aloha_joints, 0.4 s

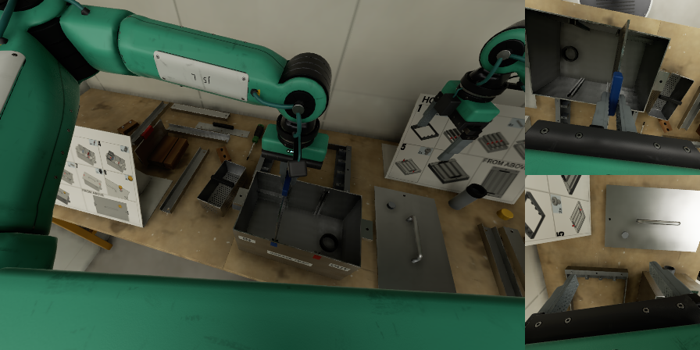R joints 98 69 -89 108 -85 97 -52, 533 -405 281, 0 -1 -100, -100 -1 0, 110. L joints 105 14 -94 117 -77 83 89, 397 -42 274, -1 0 -100, 23 97 0, 12. Torso joints 720. Base. Head 3 53. Camera 129 2 642, 59 3 -80, 5 -100 0
[1.833, 0.238, -1.634, 2.037, -1.338, 1.454, 1.545, 0.11, 1.717, 1.209, -1.560, 1.882, -1.487, 1.694, -0.900, 1.00, 0.720, 0.000, 0.000, 0.000, 0.052, 0.931]

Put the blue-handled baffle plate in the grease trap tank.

[1.744, 0.221, -1.728, 2.048, -1.467, 1.387, 1.573, 0.00, 1.717, 1.209, -1.560, 1.882, -1.487, 1.694, -0.901, 1.00, 0.720, 0.000, 0.000, 0.000, 0.053, 0.931]
